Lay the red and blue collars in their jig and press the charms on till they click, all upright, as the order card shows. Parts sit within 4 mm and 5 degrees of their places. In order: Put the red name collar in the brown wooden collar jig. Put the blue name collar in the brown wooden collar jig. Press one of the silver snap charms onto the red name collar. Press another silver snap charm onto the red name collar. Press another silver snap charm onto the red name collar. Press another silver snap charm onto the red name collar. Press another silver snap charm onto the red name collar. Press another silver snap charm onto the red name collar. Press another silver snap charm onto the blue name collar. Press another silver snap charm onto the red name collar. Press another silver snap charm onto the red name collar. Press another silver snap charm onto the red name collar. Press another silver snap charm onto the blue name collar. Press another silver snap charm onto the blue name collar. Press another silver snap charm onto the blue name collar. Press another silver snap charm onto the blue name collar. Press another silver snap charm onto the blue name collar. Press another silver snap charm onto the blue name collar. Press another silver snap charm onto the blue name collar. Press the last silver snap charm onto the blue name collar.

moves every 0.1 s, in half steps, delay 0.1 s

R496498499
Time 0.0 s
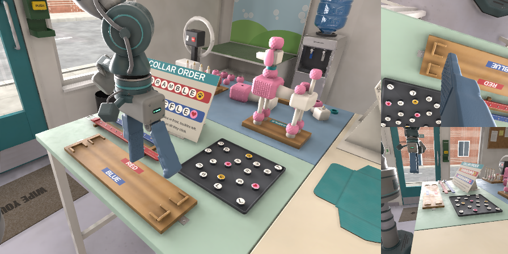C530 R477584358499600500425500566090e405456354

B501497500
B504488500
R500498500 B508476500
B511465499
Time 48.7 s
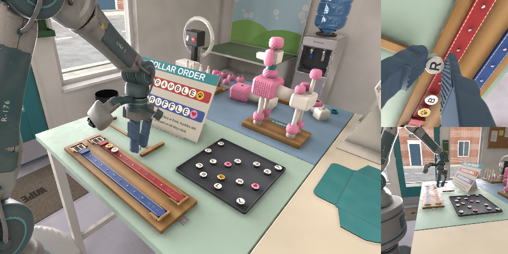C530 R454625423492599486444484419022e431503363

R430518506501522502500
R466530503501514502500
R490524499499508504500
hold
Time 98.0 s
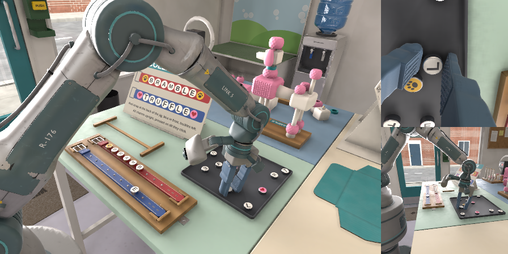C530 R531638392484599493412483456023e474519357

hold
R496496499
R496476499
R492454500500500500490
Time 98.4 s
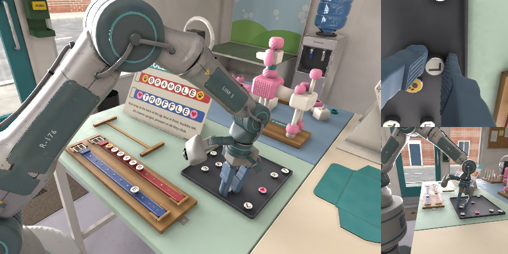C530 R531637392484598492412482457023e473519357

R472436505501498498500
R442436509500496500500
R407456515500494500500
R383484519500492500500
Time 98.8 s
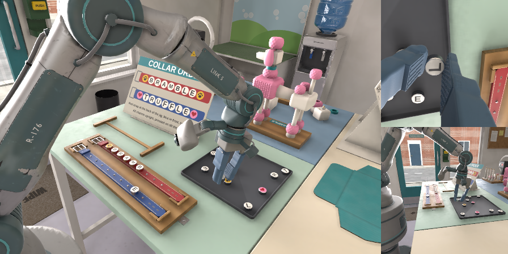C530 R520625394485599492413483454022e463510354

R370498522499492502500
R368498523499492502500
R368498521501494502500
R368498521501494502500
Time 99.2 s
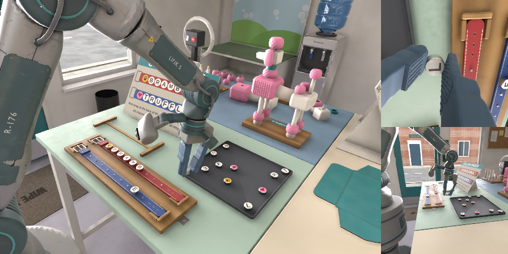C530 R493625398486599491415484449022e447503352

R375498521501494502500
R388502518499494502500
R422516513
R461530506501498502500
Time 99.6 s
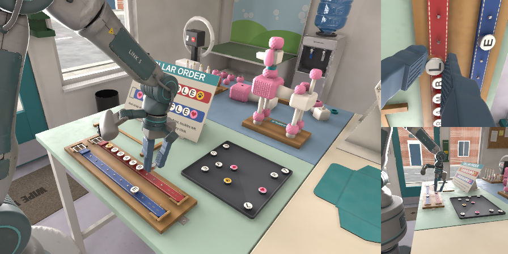C530 R471627402487599490417484446022e437499351

R487524503
R496508499501498502500
hold
R501496498500500500500
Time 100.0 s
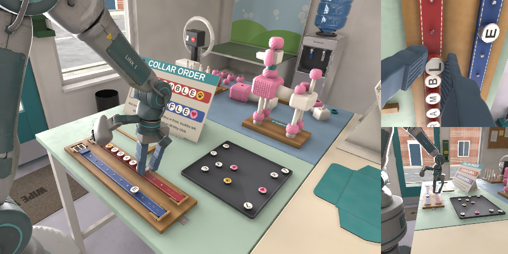C530 R469630402486599491418483445022e438500353

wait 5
R501498498
hold
hold
R499498498
hold
R499504498498498501500
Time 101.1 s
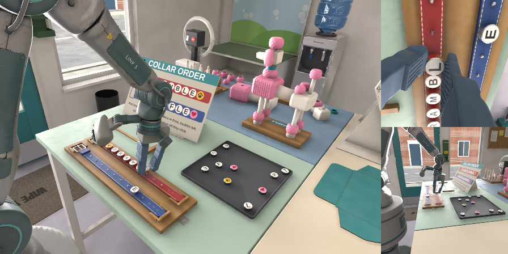C530 R469630402486599491418483445022e438500353

R501514498495494503500
R501518498493494504500
R501516498
R500514500
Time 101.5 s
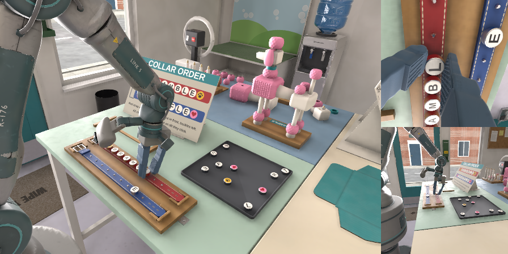C530 R470633402484598486420478443022e440502357

R499516498
R499518498
R499518498
R499514498
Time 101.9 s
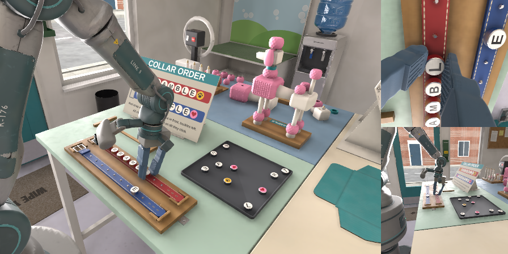C530 R470634402484598487420480443022e441502357

R499508498
R499502498
R499498498
R499496498500500500500
hold
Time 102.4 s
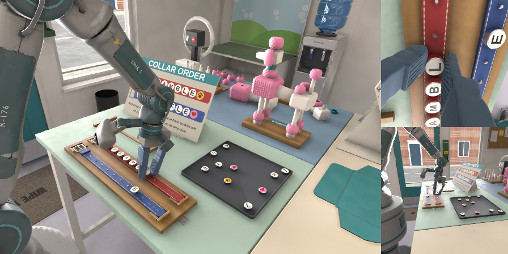C530 R470634402484598486420479443022e440502357

R499496498
hold
hold
R501494498498500499500
R501492498
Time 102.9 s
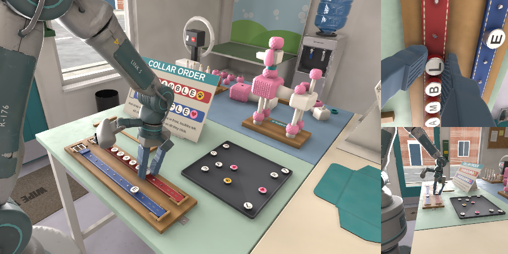C530 R470634402484598487420479443022e440502357

hold
hold
hold
R499502498
R499504498500500500510
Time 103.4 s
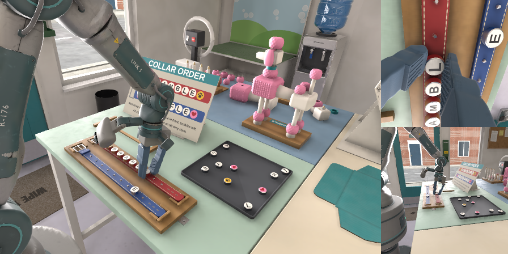C530 R470633402484598486420479443022e440502357

R501504498500500500506
hold
hold
hold
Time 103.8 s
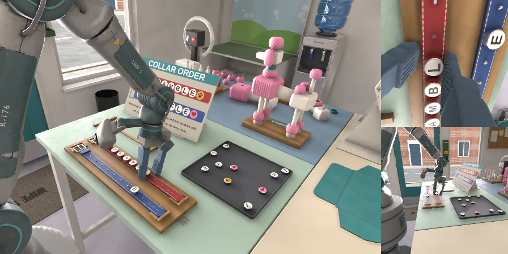C530 R470634402484598486420479443029e441502357

hold
R498496499
R498482499502500501500
R501468498506506502500
R523464506504526501500
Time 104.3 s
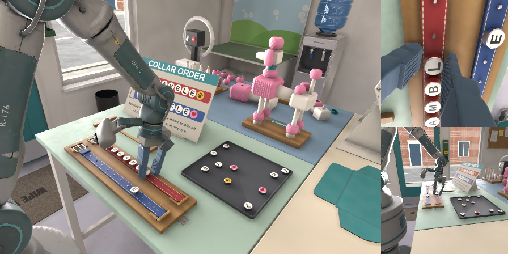C530 R470632402484598487420479443029e439501355

R552472516502548501500
R579484529500566500500
R595494533501576498500
R600498535501584498500
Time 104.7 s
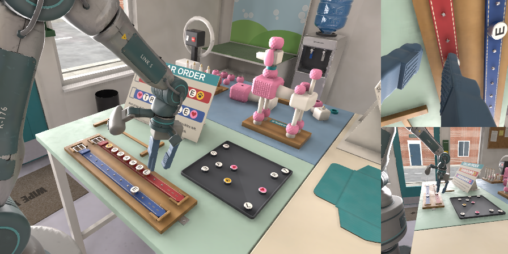C530 R482627407480598495405479477029e447504356

R599498534501588496500
R598496536501588496500
R596498536501586496500
R588506534501580496500
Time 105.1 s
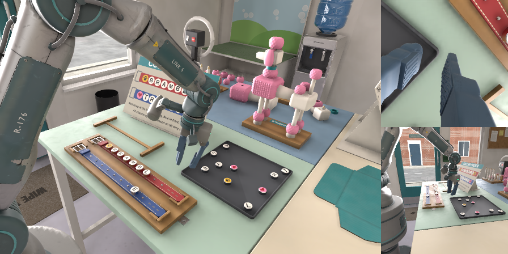C530 R503627414482598507410481538029e457509359

R571516527501572496500
R541526517501556496500
R513530506501540496500
R500520500501520496500
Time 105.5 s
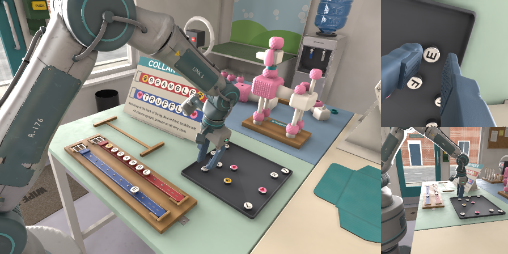C530 R516632419488598513437482576029e463513361

R496506499501506498500
hold
hold
R498498499
hold
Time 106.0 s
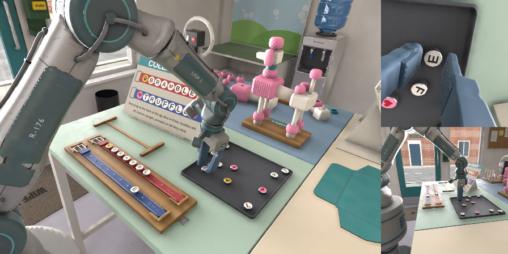C530 R516634419490598514442483579029e463513361

R498502499
R500508500
R499514502
R500518500
R498516499
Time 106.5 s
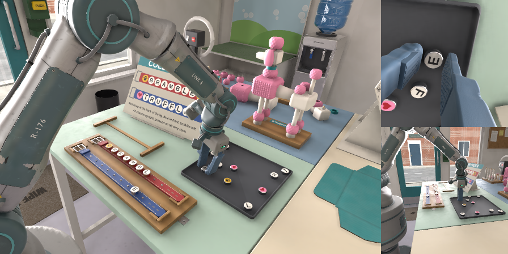C530 R516636419490598514441483579029e464515362

R498508499
R498502499500500500487
hold
hold
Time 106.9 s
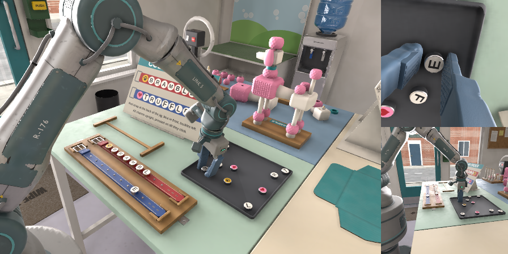C530 R516638419490599514441483579028e464515363

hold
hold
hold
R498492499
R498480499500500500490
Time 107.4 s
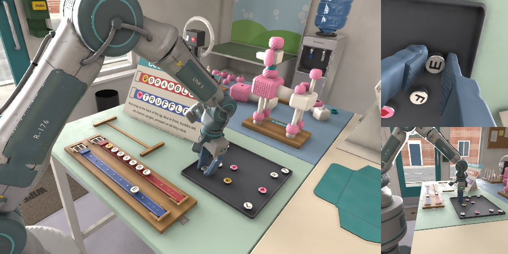C530 R516638419490598514441483579023e464515363

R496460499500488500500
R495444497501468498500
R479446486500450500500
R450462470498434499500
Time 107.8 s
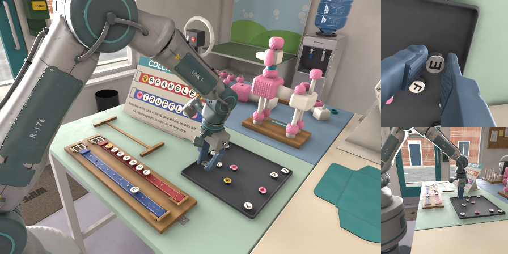C530 R515630419489599513430483569023e461512360

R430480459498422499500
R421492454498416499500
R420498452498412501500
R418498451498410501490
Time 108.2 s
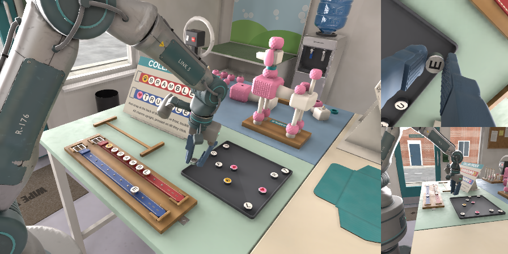C530 R501626411485599504403484520023e452506356

R418498451498410501490
R419498454498412501490
R424500457498418501500
R434504462498426501500
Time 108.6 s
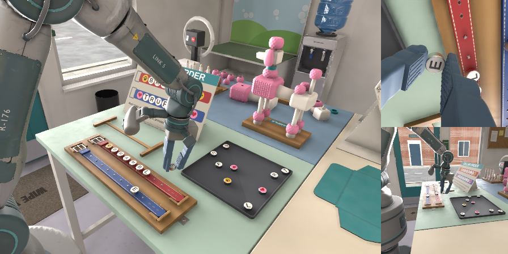C530 R485626401485599493411484457022e442501351

R452510471498442501500
R477520486499462502500
R493520496500480500500
R499510498500492500500
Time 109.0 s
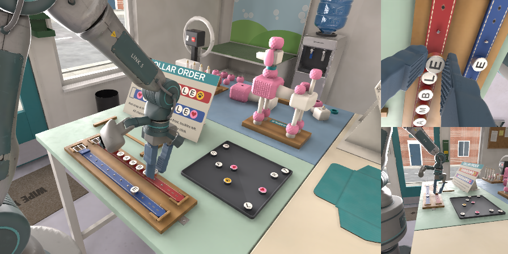C530 R476629396488599488433483427022e440500352

hold
hold
hold
R498508499498500501500
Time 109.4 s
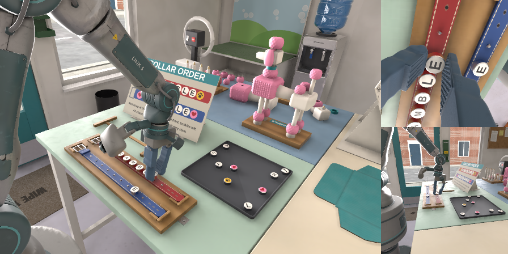C530 R476630396489599487435483426022e439500352

R498516499497500503500
R498518499
R498514499
R498514499
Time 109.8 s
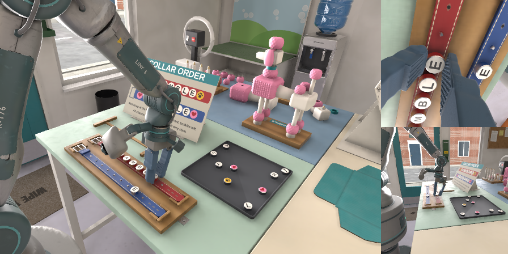C530 R476633396487598486435481426022e442502354

R499516498
R499518498
R499514498
R499508498
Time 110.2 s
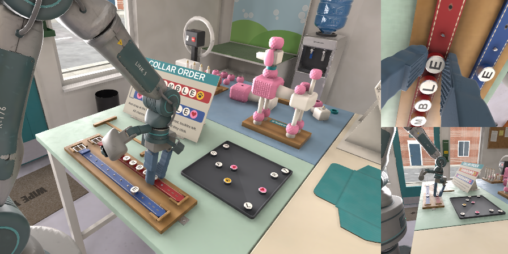C530 R476634397488598487435482426022e442502355

R499502498
R499498498
R499494498
hold
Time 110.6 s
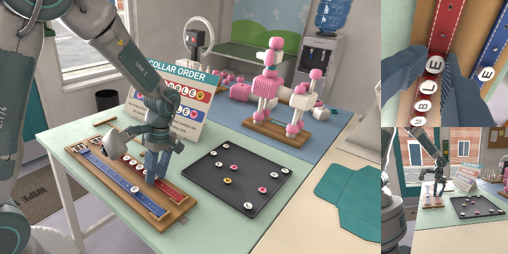C530 R476634397487598486435481426022e442502354

R499494498
hold
hold
R499498498502500499500
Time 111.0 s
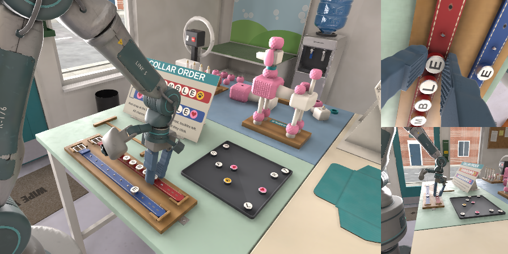C530 R476633396487598486435481426022e442502354

R499502498502500499510
R501500498502500499506
R500498500
hold
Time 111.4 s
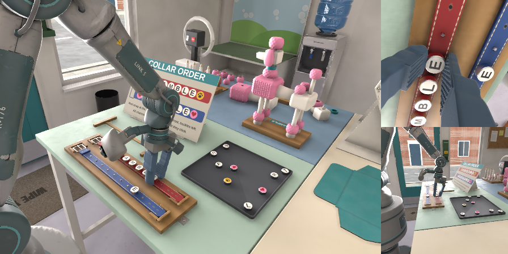C530 R476634396488598487435482426032e441501354

hold
hold
hold
R499490498
R497482497498502499500
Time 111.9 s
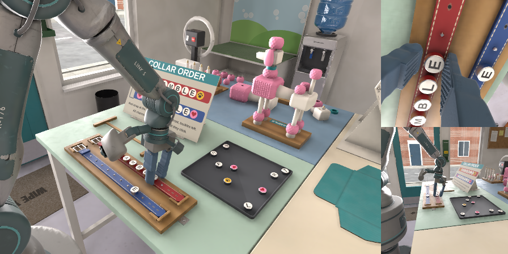C530 R476633396488598487435482426029e441501353

R497470497498512499500
R502466499500524500500
R521470499500540500500
R543480503500554500500
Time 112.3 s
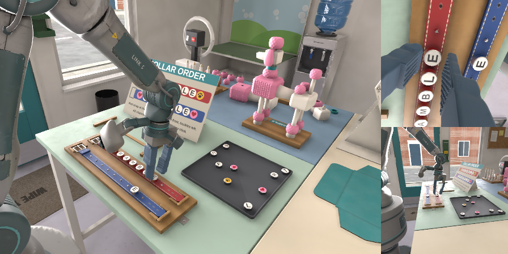C530 R477627396486598489423482438029e440500350

R558490507500566500500
R564496509502574501500
R564498507502578501500
R566498507501582498500
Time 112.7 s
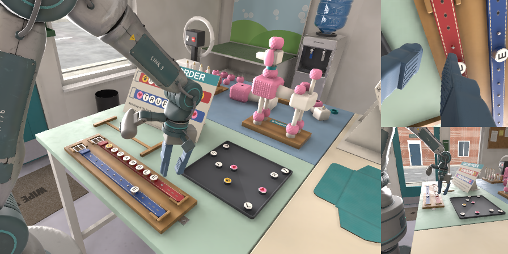C530 R491626398482598498403482485029e447502351

R566498509501586498500
R566498509501588498500
R564498509501590498500
R564498509501592498500
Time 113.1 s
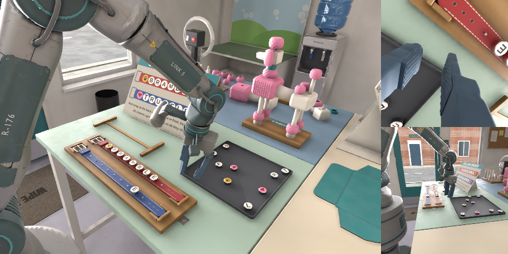C530 R505626400484598508414483547029e453505350

R564496509502592499500
R563498511502592499500
R563496511501592498500
R565498511501590498500
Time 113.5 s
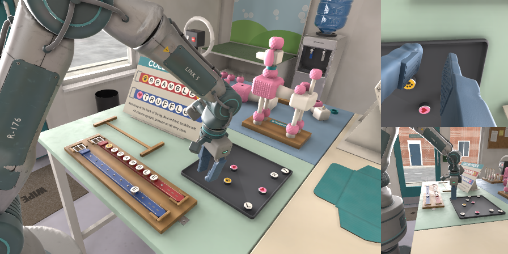C530 R519626402493598516463483591029e458507350

R565498511501586498500
R563498511501584498500
R558502509501580498500
R549508509501574498500
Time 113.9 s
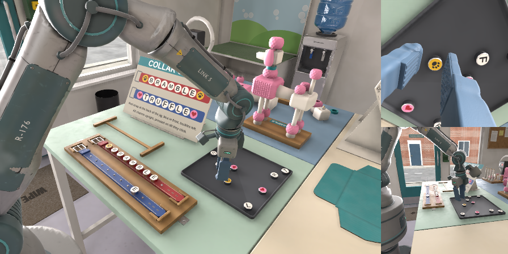C530 R533627405503599517523483596029e463510352

R531518506501568498500
R514526504499560498500
R502526501499544498500
R498520501501528498500
